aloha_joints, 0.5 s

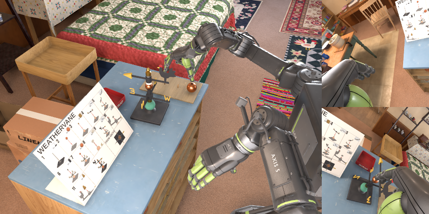R joints 90 50 -57 107 60 -112 69, 505 -276 372, 2 2 -100, 89 -46 1, 96, tips 15 -12 123, 24 105 124, 6 106 125, -10 40 67, -22 39 60. L joints 126 49 -87 128 89 -103 94, 383 180 389, 0 0 -100, -95 -31 0, 96, tips 15 12 123, 21 -106 124, 4 -106 125, -13 -107 122, -28 -104 102. Torso joints 423. Base. Camera 466 632 1059, 9 -72 -69, -99 -11 -1
[2.194, 0.851, -1.526, 2.229, 1.561, -1.792, 1.632, 1.00, 0.015, 0.012, 0.123, 0.021, -0.106, 0.124, 0.004, -0.106, 0.125, -0.013, -0.107, 0.122, -0.028, -0.104, 0.102, 1.573, 0.867, -1.000, 1.862, 1.042, -1.953, 1.204, 1.00, 0.015, -0.012, 0.123, 0.024, 0.105, 0.124, 0.006, 0.106, 0.125, -0.010, 0.040, 0.067, -0.022, 0.039, 0.060, 0.423, 0.000, 0.000, 0.000]

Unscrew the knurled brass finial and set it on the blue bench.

[2.195, 0.847, -1.525, 2.229, 1.563, -1.793, 1.635, 1.00, 0.015, 0.012, 0.123, 0.021, -0.106, 0.124, 0.004, -0.106, 0.125, -0.013, -0.107, 0.122, -0.028, -0.104, 0.102, 1.572, 0.871, -0.999, 1.863, 1.043, -1.951, 1.203, 1.00, 0.015, -0.012, 0.123, 0.023, 0.106, 0.124, 0.006, 0.106, 0.125, -0.010, 0.040, 0.067, -0.021, 0.039, 0.060, 0.423, -0.009, -0.048, 0.062]
